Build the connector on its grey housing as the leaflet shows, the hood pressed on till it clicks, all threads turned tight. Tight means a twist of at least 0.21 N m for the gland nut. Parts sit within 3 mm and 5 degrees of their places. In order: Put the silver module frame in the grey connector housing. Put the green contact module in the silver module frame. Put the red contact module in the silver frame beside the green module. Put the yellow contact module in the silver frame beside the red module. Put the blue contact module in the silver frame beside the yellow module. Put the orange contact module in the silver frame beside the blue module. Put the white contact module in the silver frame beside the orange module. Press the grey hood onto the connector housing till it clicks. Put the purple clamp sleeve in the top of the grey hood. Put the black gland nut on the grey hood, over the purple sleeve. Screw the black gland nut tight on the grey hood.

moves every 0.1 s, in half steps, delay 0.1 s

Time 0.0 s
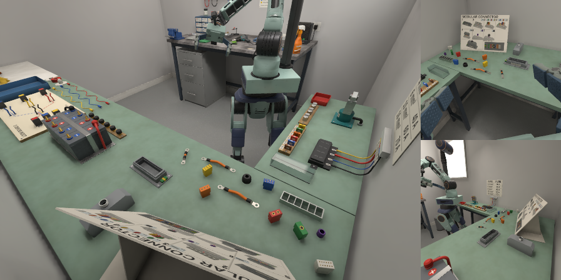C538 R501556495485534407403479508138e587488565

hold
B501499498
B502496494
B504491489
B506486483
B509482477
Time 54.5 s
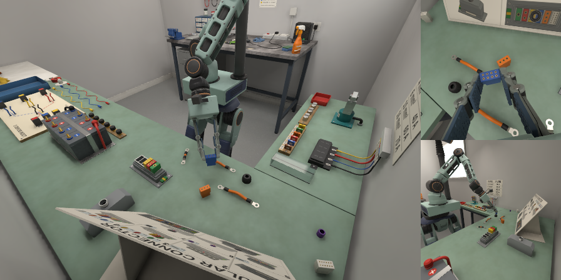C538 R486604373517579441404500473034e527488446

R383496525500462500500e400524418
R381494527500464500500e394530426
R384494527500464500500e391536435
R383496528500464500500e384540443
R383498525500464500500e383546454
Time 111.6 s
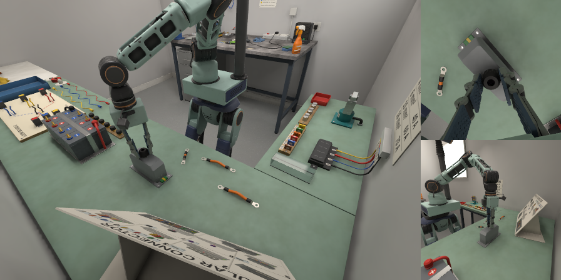C538 R435607380500600500404500474032e503503423

R502502499500564500500e517522489
R502502499501564502500
R503502500501558502500
R503502500500534500500
R503502500500512500500
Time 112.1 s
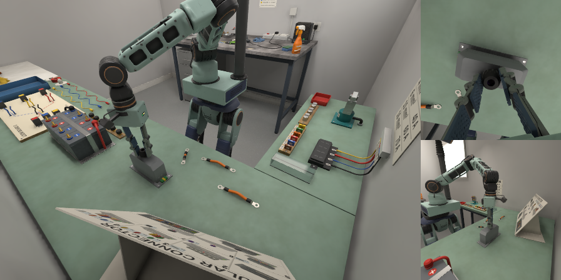C538 R435607380500600500403500523032e507507421

hold
hold
R500500500500500500500
hold
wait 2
R503500500500482500510
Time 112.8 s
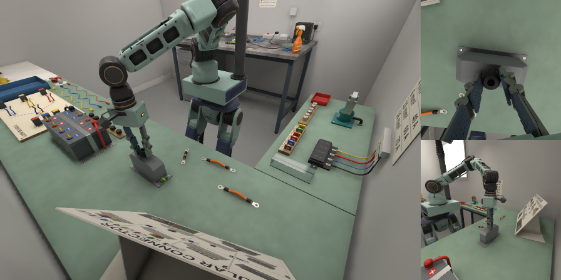C538 R435607380500600500404500526032e507507420

R503500500500462500500
R502500499500434500500
R500500500500410500500
R500500500499400498500e480476513
R500500500499396498500
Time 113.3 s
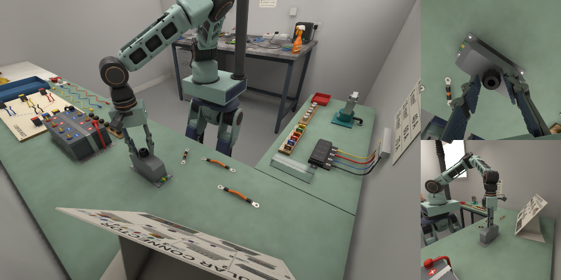C538 R436608380500600500408500461042e503502423

R499500498500396500500
R500498500500396500500
R500498500499396498500e475476517
R498500501499396498500
R500500500499398498500
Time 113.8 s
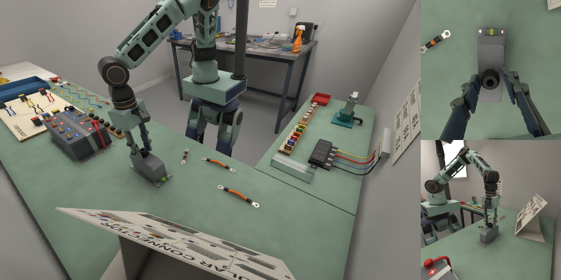C538 R435608380500600501482501402042e495495427

R500498500499396498500
R500498500499398498500e475482514
R500500500499398498500
R500500500498396501500
R498500501498394501500
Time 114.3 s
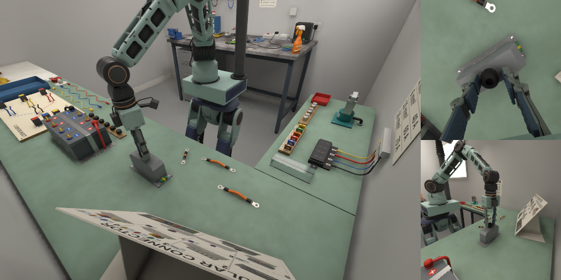C538 R436608380500600500579501439042e487490432

R500500500499396498500
R500500500500398497500e474492512
R499498498500396500500
R500500500500396500500
R498500501499398498500
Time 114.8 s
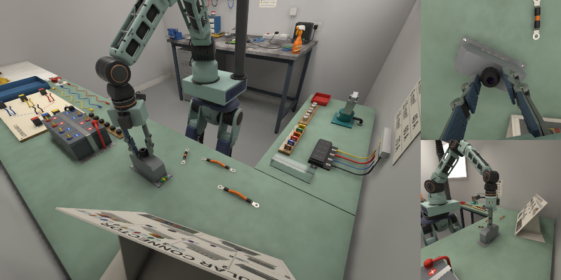C538 R436608380500600501597500522042e480487436

R498500501499396498500
R500498500500396500500
R502500499500396500500
R500500500499398498500e477496513
R498500501499400498500
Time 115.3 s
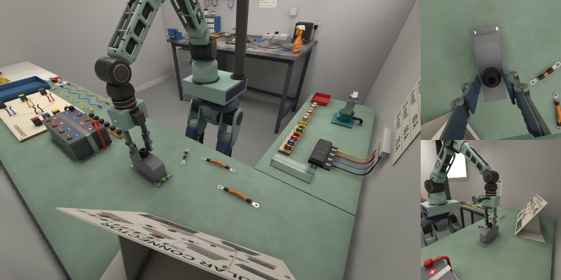C538 R436608380500600501535499594042e472485440

R500500500500414500500
R500500500500436500481
R500500500499478498500
R500500500499522498500
R500500497500564500500
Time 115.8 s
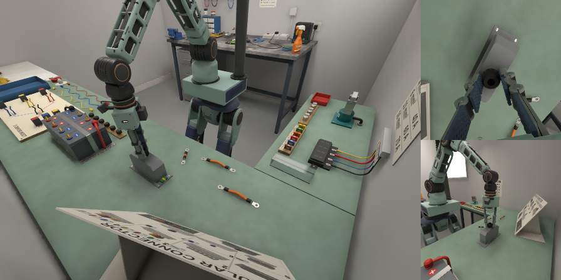C538 R435608380500600500498500600032e468485442

R500500497501590502500
R500500497500602503500e533504484
R502500496501606502500
R502500496500608500500
R502500496500604500500
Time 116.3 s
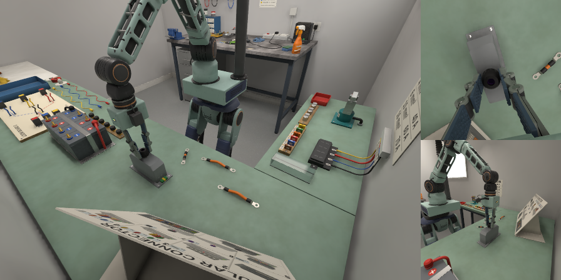C538 R435608380500600500579500562032e476486438

R502500496501604502500e534510481
R501500494501606502500
R501502494500608500500
R501502494498606501500e532512483
R501502494501606502500
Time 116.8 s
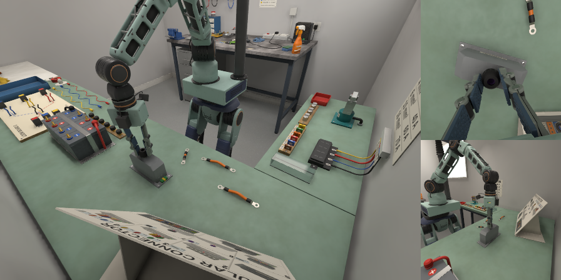C538 R436608380500600501595500468032e484489434

R501502494501604502500
R501502494500606503500
R499502496500608503500e535516483
R499502496500604503500
R499502496501606502500
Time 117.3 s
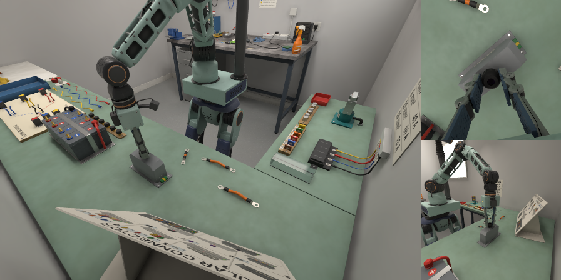C538 R436608380500600500527500404032e491492430

R499502496501606502500e535524480
R500502497501608502500
R500502497502606503500
R500502497503606500500
R500502497503604500500e530532479
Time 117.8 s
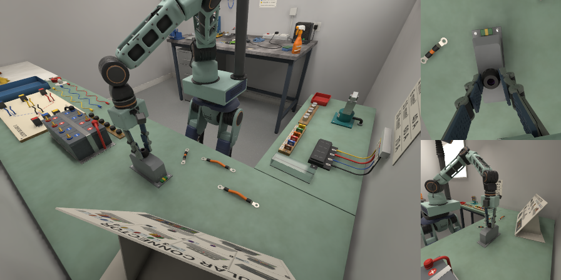C538 R435607380500600500434500425032e499498425

R500502497503604500500
R500504497503604500500
R502504499503602500500e524532482
R502504499502588499500
R502504499500570500500
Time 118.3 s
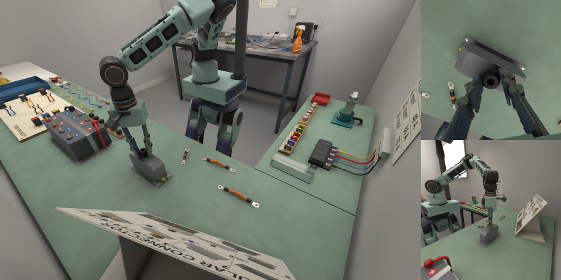C538 R435607380500600500400500509032e506505421

R503504498500538500500
hold
hold
R500500500
hold
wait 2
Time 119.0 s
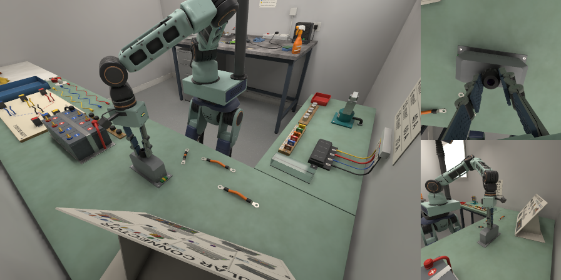C538 R435607380500600500403500525032e506507421

R502502499500486500510
R503502498500464500500
R503502498500434500500
R500500500500410500500
R498500501499400498500e477476513
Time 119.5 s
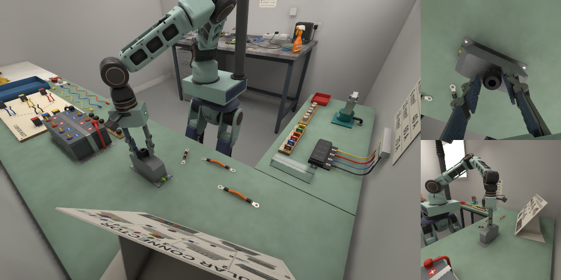C538 R436608380500600501402500479042e503503423

R497500500499398498500
R500500500499396498500
R500498500499396498500
R500498500500396500500e477478516
R500498500498396501500
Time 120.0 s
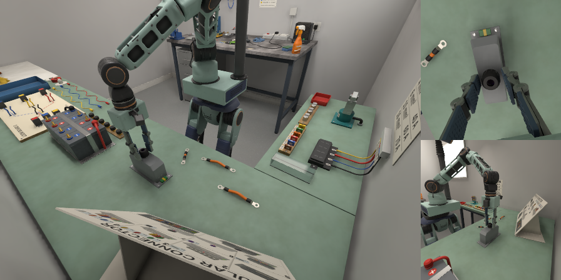C538 R435608380500600501463501407042e496496427

R500500500497396500500
R498500501499398498500e473482514
R498500501500396500500
R502500499500398500500
R500498500499396498500
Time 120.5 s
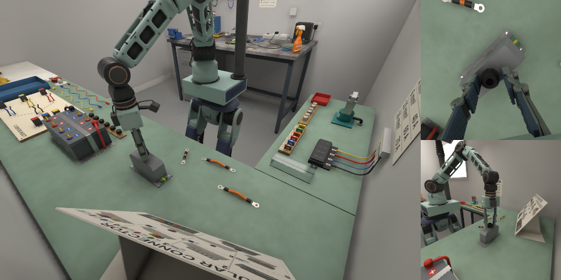C538 R436608380500600500557501418042e489491431

R498500501499396498500
R500500500500396500500e474490512
R500500500500398500500
R500498500499396498500
R498498501499396498500
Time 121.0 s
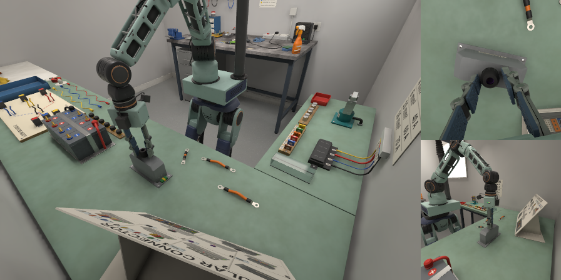C538 R435608380500600500599500512042e480487436

R500500500500398500500
R502500499500396500500e479496512
R500500500499396498500
R498500501499396498500
R497500500500398500500
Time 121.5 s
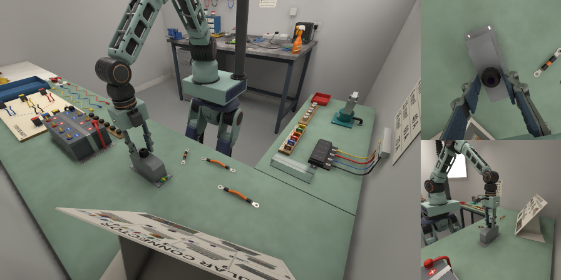C538 R436608380500600500553500585042e473486440

R500500500500400500500
R500500500499412498500
R500500500499436498482
R500500500500480500500e502498499
R500500500500524500500
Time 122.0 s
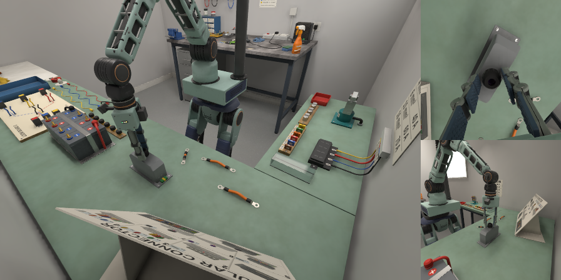C538 R435608380500600501494499600033e468485442

R503500500500562500500
R503500498500592500500
R503500498500604500500
R502500496501604502500
R502500496501608502500e536508482
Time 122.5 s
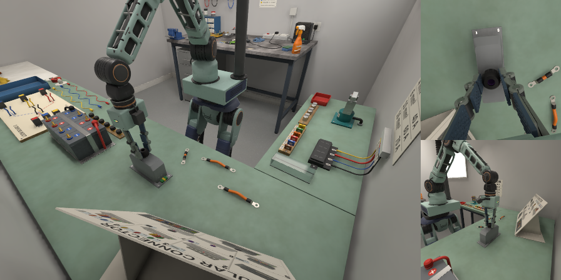C538 R435608380500600501565499576032e473486439

R503500495500602500500
R502500493500576500500
R502500493500550500500
R501500494498538501500
R501500494498536501500
